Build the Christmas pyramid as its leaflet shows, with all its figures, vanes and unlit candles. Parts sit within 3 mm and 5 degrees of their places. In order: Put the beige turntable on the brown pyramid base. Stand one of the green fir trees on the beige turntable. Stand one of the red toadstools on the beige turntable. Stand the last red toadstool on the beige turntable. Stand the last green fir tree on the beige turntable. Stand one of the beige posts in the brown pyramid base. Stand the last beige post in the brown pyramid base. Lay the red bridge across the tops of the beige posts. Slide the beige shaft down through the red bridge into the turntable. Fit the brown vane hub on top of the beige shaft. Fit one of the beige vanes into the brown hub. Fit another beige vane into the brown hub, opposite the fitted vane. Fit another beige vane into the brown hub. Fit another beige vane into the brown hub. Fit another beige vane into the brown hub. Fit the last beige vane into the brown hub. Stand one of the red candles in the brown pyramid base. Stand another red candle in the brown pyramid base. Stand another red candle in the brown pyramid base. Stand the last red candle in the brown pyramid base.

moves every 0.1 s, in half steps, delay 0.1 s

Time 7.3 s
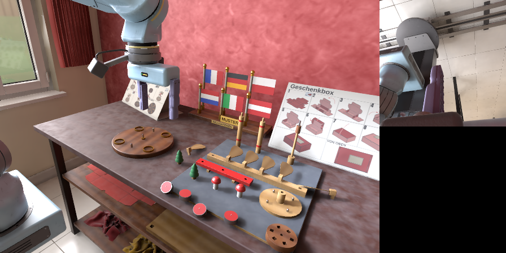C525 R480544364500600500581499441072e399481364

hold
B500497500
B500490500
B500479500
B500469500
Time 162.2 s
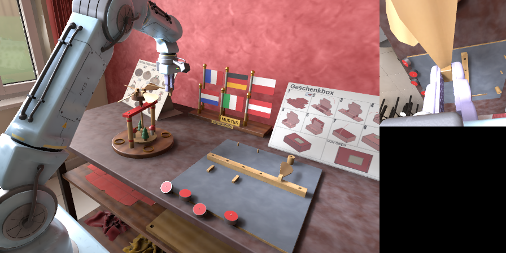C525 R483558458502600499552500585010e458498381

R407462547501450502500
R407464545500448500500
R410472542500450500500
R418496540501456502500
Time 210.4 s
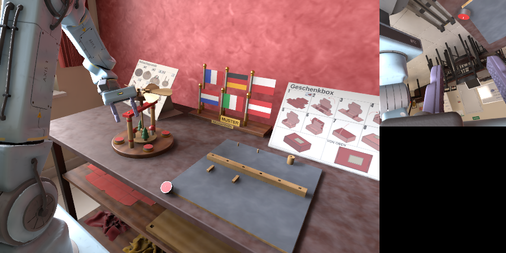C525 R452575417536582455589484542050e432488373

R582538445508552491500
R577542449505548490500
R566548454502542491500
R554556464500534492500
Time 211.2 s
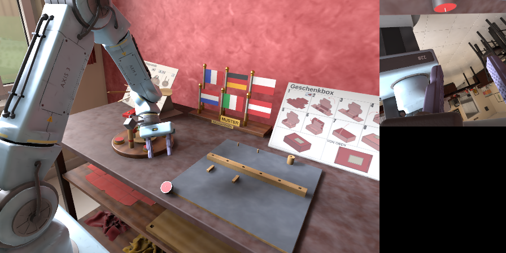C525 R478597399515581444595473486050e447493379

R507552494499504498500
R503544497
R502530501
R500512500502500499500
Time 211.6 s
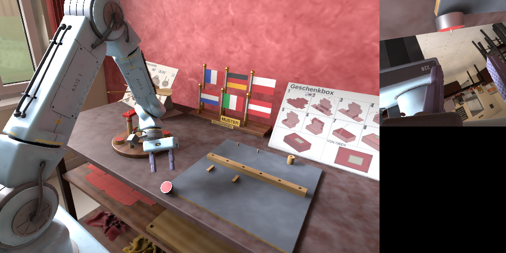C525 R479608398514581443595472483050e452499386

R500502500
hold
hold
R502516499498500501500
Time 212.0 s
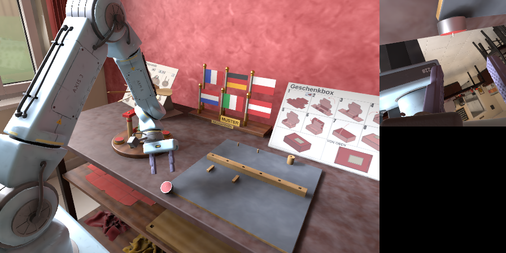C525 R479609398514581443594472483050e452500387

R504534499496500501500e521524521
R509544495
R512542490
R514536492
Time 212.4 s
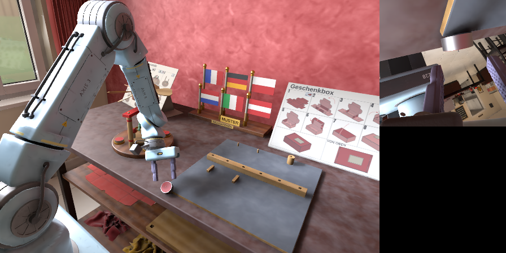C525 R481616397513580442595472483050e456504390

R512530492
R507516496
hold
hold
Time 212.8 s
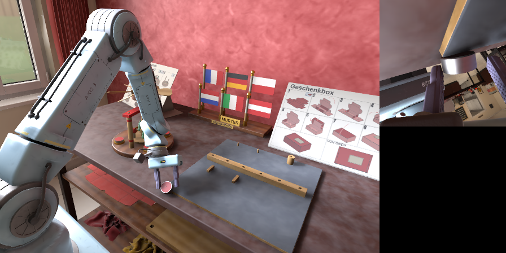C525 R483621396513580442595472483050e459508393

hold
R500500500500500500486
hold
hold
hold
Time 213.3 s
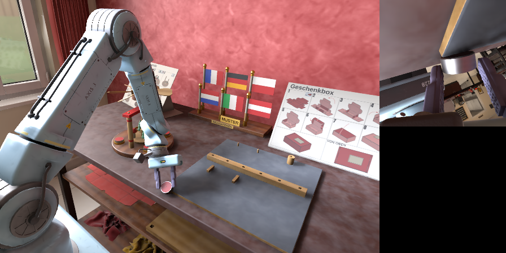C525 R483621396513580442595472483037e459508393

R500488500500500500496
R500468500
R490446503502496501500
R476428511507490504500
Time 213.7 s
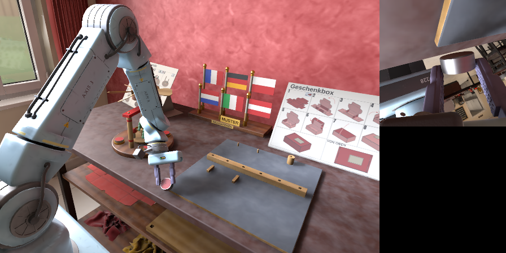C525 R483617396514581442595472484037e458506391

R450434523509478508500
R423462535507464510500
R406488544503458510500
R400498543498456509500
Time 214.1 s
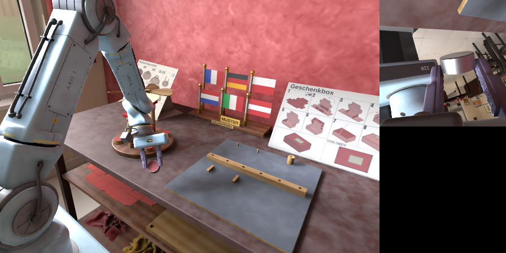C525 R470605402520585450598478503037e449496383

R402500543496454507500
R402500543496454507500
R400500543496454507500
R403500545496454507500
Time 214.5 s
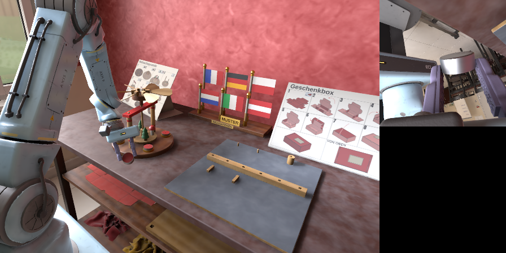C525 R448605412532585457592484537037e438496386

R401502545495454506500
R403502547495454506500
R404500550492454502500
R410500557491452498500
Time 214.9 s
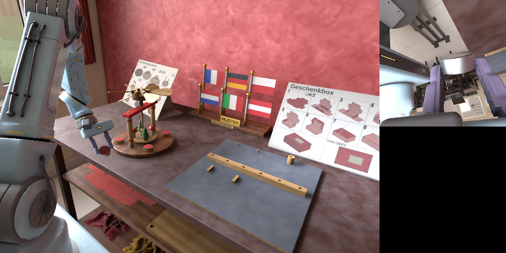C525 R426605422542585467573490567037e427499392

R420500569487450489500
R433496580481448476500
R450496593480448468500
R475496603482452468500
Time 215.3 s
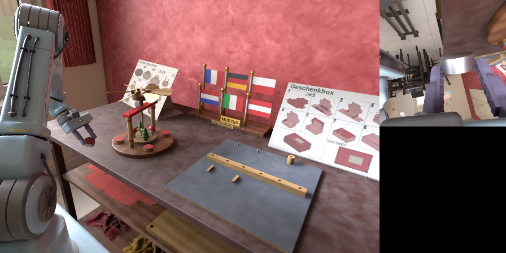C525 R409604439562575477541494591037e412508402

R502496610487458470500
R527496609493466475500
R543496606494470479500
R553496605496472480500
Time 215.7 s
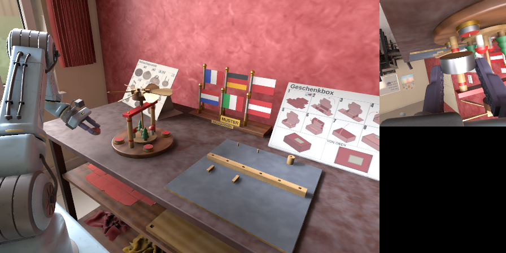C525 R411603463581558492512497599037e398521410

R556496602499476482500
R556496602499476482500e510552535
R553506589499480484500
R545520562501486489500
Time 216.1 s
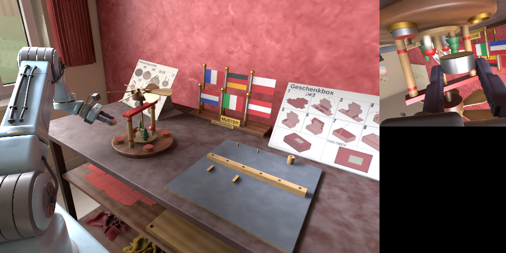C525 R422603485588546506493499600037e397532417

R543526540501492496500
R549524527
R554520520
R549516517
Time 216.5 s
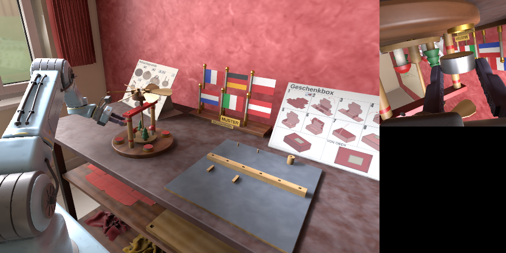C525 R432608493589543510489499599037e401540422

R546514516
R544512516
R542512517
R538512516
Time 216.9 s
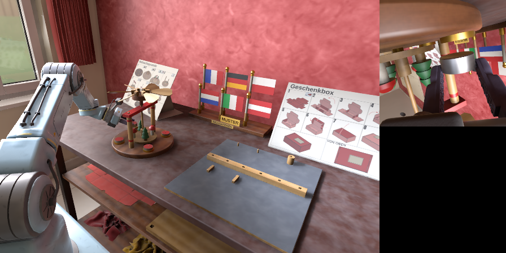C525 R442611497589543510489499599037e407544424

R528508511
R512502505500498500500
hold
R499500498
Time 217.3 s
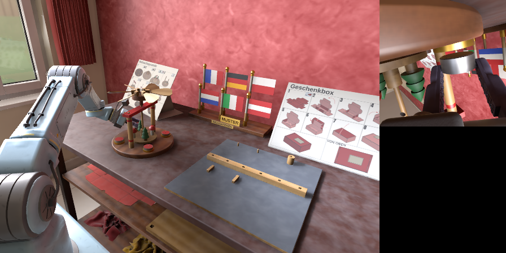C525 R447612498589543511488499599037e410546426

hold
R500500500
R500502500
R502506499
R504508499
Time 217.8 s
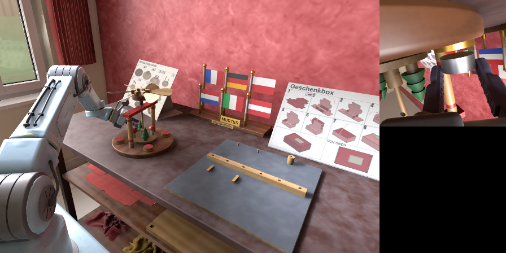C525 R447613498589543511488499599037e410546426

R502508499
R500510500
R500512500
R500512500
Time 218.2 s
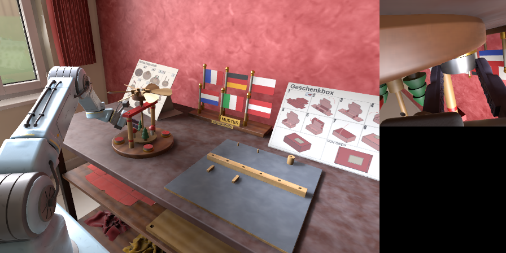C525 R447615498589543511488499599037e410547426

hold
R500500500
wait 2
R500500500500500500510
R500500500500500500506
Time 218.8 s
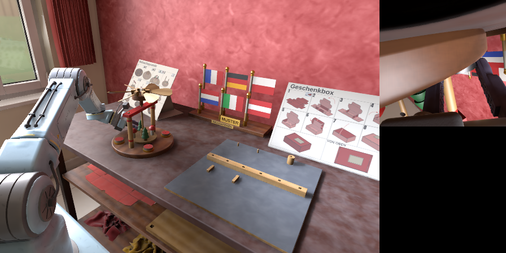C525 R447616498589543511488499599037e410548426

hold
hold
hold
R501500498
R501490496
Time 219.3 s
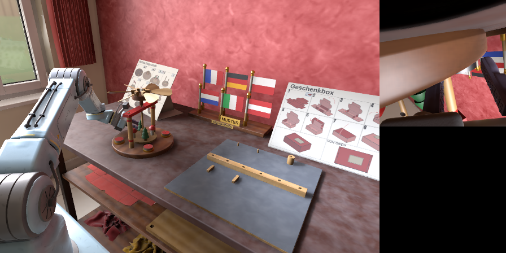C525 R447616498589543511488499599043e410548426

R499476498
R500476500
R500488500
hold
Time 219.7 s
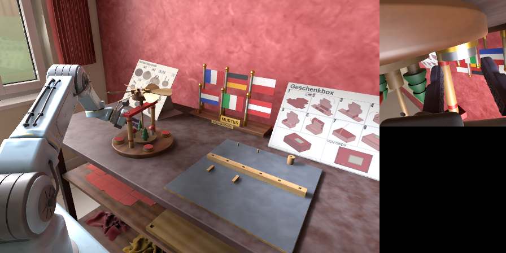C525 R447612498589543511488499599043e410545425

hold
hold
R483496492
R465490485
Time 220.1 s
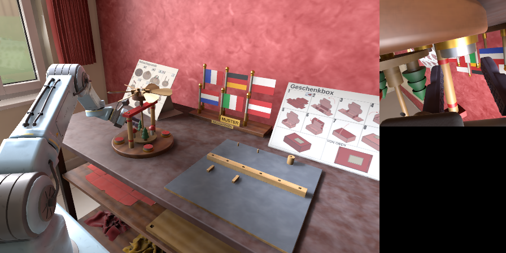C525 R447612497589543511488499599043e410545425

R444482479e476480488
R432480474
R426476473
R425472478
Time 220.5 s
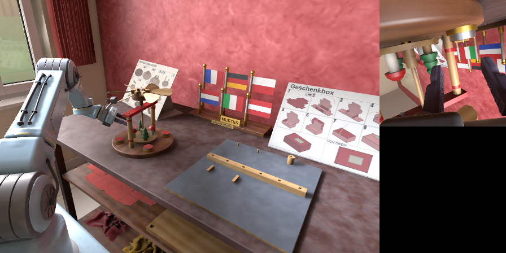C525 R434608493589543511488499599043e404540422

R430462487
R434454496
R437450504
R440448507
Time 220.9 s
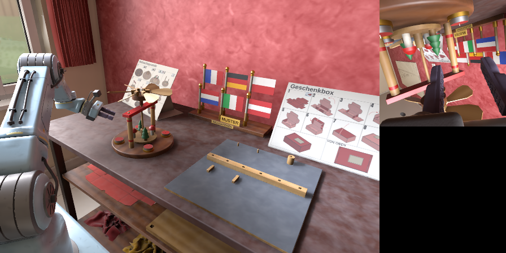C525 R418599490589544511488499599043e395537418

R452458506
R466470504
R482486503
R496496501
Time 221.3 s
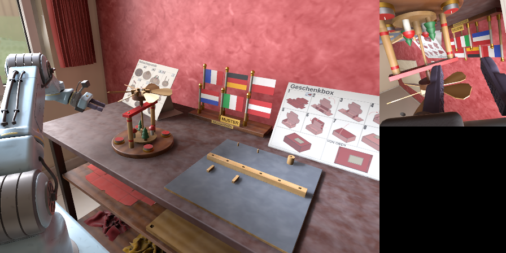C525 R409591492589544511488499599043e389536416

hold
hold
hold
hold
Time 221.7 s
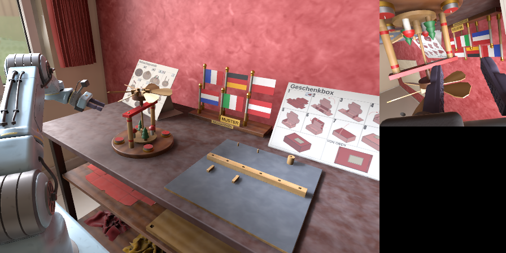C525 R409591492589543511488500599043e388537416

hold
hold
hold
hold
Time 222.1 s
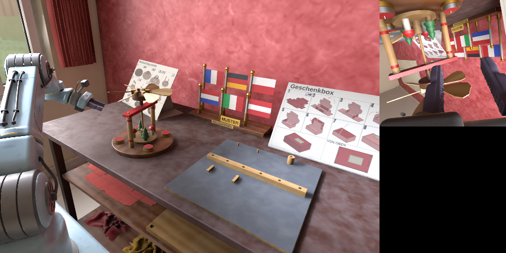C525 R409591492589543511488500599043e388537416

done
